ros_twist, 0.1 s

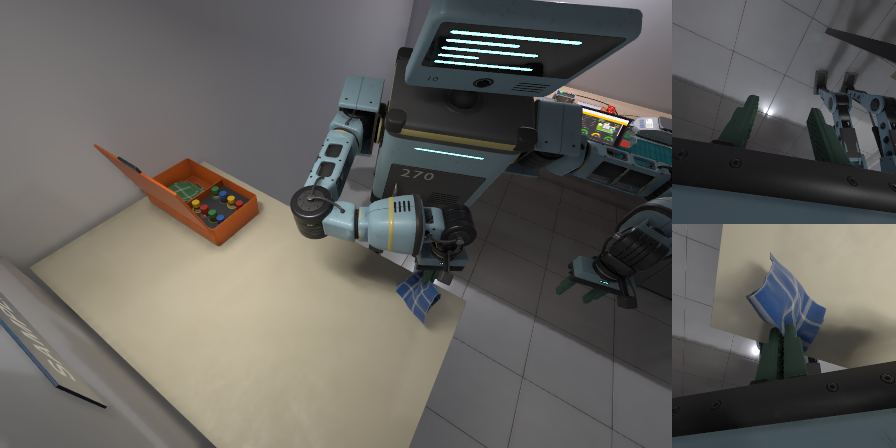R 380 9 157, 1 0 -100, 19 -98 1, 3. L 336 389 150, -6 2 -100, -18 -98 0, 54. Base. Camera 851 -185 831, -66 -8 -74, -19 98 6

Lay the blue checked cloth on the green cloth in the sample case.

right_twist: {linear: {x: 0.025, y: -0.099, z: 0.045}, angular: {x: 0.02, y: -0.02, z: -0.11}}
right_gripper: {position: 0.000}
left_twist: {linear: {x: 0.000, y: 0.000, z: 0.000}, angular: {x: 0.00, y: 0.00, z: 0.00}}
left_gripper: {position: 0.054}
cmd_vel: {linear: {x: 0.000, y: 0.000}, angular: {z: 0.00}}
